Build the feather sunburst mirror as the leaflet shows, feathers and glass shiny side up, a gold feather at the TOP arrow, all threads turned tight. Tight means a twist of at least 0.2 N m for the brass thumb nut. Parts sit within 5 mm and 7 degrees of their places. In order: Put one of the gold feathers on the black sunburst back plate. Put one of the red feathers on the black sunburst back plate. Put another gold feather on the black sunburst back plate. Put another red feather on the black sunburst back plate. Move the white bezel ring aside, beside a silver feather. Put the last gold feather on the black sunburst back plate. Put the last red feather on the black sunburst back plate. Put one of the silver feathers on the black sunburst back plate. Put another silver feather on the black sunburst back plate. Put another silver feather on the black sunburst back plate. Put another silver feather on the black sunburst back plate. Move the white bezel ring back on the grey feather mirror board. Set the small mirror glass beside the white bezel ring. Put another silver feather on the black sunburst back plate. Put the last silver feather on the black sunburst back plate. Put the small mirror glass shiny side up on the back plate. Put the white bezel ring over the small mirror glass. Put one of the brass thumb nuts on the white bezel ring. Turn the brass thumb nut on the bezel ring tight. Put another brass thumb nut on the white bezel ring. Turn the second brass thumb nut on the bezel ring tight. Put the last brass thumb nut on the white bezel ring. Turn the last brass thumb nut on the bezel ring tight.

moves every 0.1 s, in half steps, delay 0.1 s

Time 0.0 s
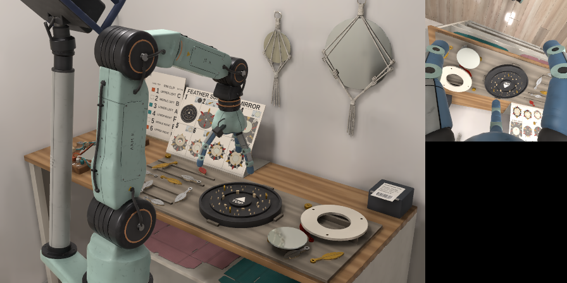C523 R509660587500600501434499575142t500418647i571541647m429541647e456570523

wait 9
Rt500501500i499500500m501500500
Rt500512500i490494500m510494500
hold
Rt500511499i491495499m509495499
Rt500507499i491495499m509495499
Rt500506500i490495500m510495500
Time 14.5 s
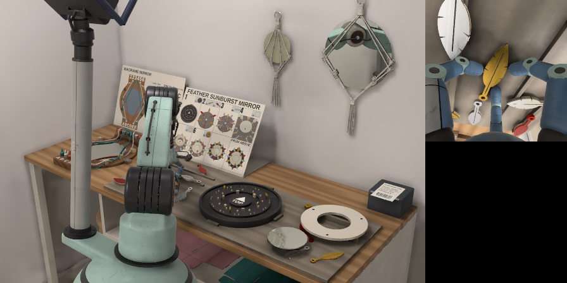C523 R451741713500600500425500434042t500471633i525515633m475515633e459636637

hold
Ri495497500m504497500
Rt500503500i495497500m505498500
Rt500500499i497498498m503499498
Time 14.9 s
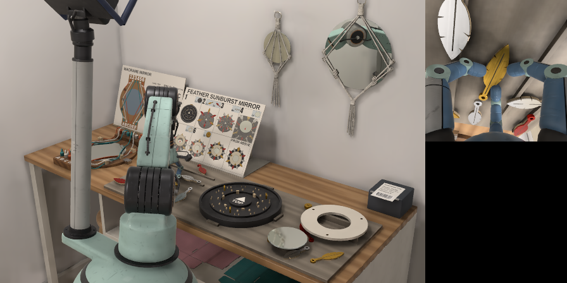C523 R451741713500600500425500434034t500475633i521513634m478512633e459636637

Rt500502498i495496496m505497497
Rt500505497i493494494m507495495
Rt500506497
Rt500508496m506494496
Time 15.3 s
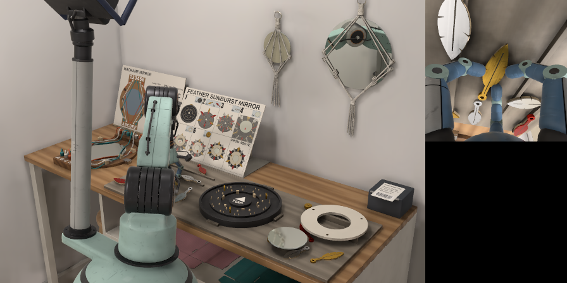C523 R451741713500600500425500434031t500474633i518513631m481512632e459636637

Ri495494497m505494497
Rt500507496i496493498
Ri497493498m504493497
hold
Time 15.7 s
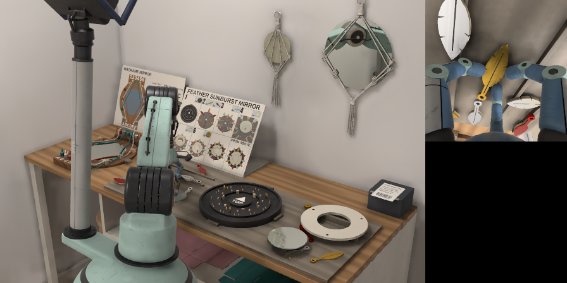C523 R451741713501600500425500434030t500474633i518513632m482512632e459636637

hold
hold
R500500500
R500498500t500508496i498493497m503493497
R500494500
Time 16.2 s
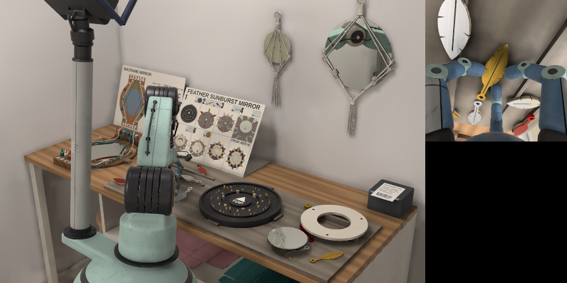C523 R451741713501600500425500434030t500473633i518512632m481511632e459636637

R500474500
R502450500i499493498
R511422490
R523410476
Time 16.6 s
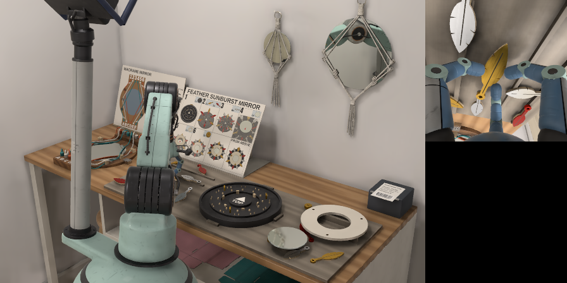C523 R452731712501600500425500434030t500473633i518512631m481511632e459628635

R549430450500508500500
R574466425498516500500
R586486413498518500500
R588496408496516501500
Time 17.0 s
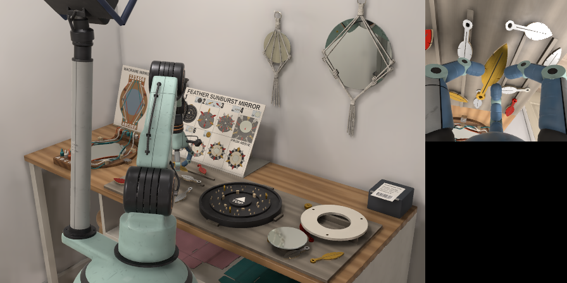C523 R466720698500600500419500441030t500473633i518511632m481511632e468610625

R590500408496516499500
R590502410498516498500
R590502408498516498500t500510495i500493499m502494498
R588500410498514498500
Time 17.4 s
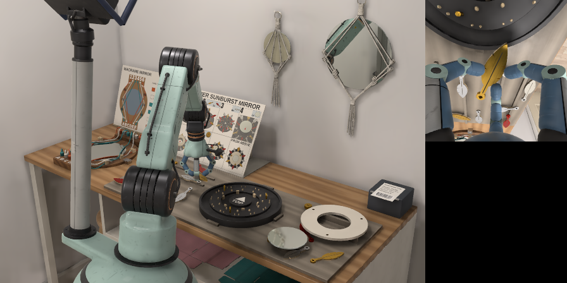C523 R486721678501600499412500452030t500473633i518511632m481511632e477600614

R588500410498514498500
R588500410496516499500
R588500410496516499500
R588500410498516498500
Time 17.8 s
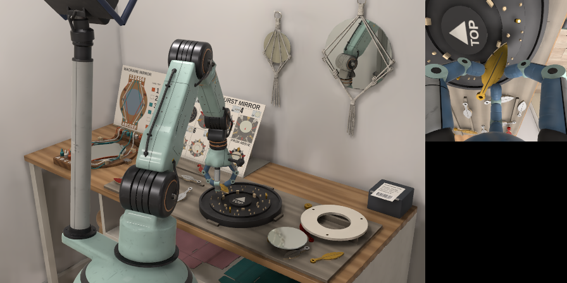C523 R506721658501600498407500462031t500473633i518511632m481511632e486593604

R588500410498516498500
R586502413498514498500
R576520422498512498500
R562540437498512498500
